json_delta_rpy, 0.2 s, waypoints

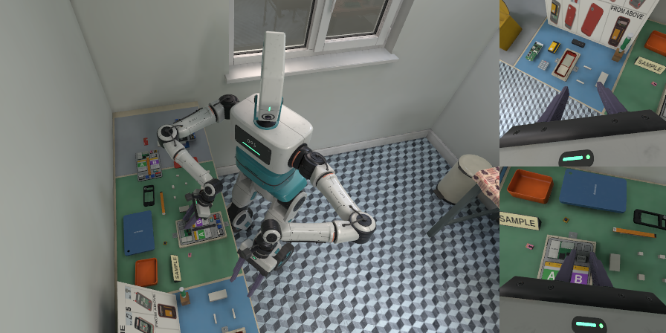R 475 -65 856, 44 -25 -86, -50 -87 0, 34. L 528 336 983, 50 3 -87, 7 -100 0, 70. Base. Camera 824 588 2122, -48 -42 -77, -70 71 5

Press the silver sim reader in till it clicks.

{"right": {"position": {"x": -0.6, "y": 0.5, "z": 0.5}, "rotation": {"roll": 0.0, "pitch": 0.0, "yaw": 0.4}, "grip": 0.24}, "left": {"position": {"x": -0.6, "y": 0.3, "z": 0.6}}, "base": {"forward": 0.1, "left": 0.0, "turn_left": 0.0}}
